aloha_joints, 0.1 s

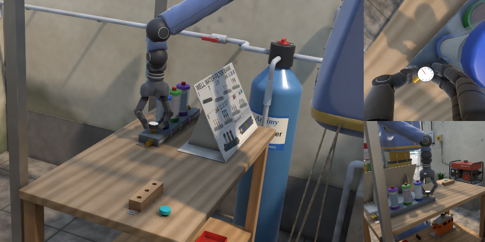R joints 88 36 -120 88 -60 -1 -78, 801 -273 75, 0 -1 -100, -76 -65 1, 30, tips 0 -26 176, 15 27 177, -15 27 178. Torso joints 883. Base. Camera -21 1427 798, 36 -87 -35, -91 -41 8
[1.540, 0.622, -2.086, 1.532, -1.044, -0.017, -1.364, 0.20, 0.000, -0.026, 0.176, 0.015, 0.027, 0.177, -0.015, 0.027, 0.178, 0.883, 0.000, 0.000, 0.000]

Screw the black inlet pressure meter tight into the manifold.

[1.505, 0.637, -2.024, 1.523, -1.085, -0.037, -1.074, 0.10, 0.000, -0.013, 0.172, 0.015, 0.016, 0.175, -0.015, 0.016, 0.175, 0.883, 0.000, 0.000, 0.000]
